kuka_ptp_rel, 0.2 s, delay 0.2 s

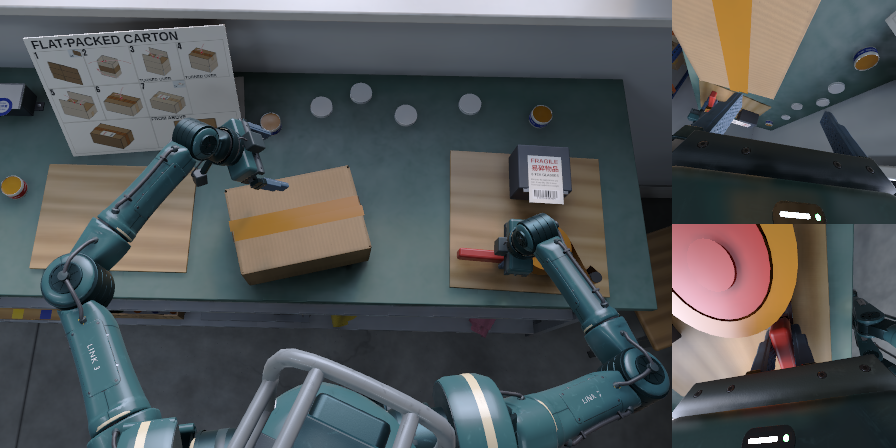R joints 16 67 -34 94 67 -76 -62, 386 -444 35, 1 1 -100, -98 20 0, 22. L joints 84 25 -88 66 107 -60 -42, 601 40 224, 12 -55 -83, 98 22 0, 110. Torso joints 488. Base. Camera 122 -33 1265, 30 -4 -95, -12 -99 0

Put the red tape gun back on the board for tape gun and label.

R: GRIP(0.4)
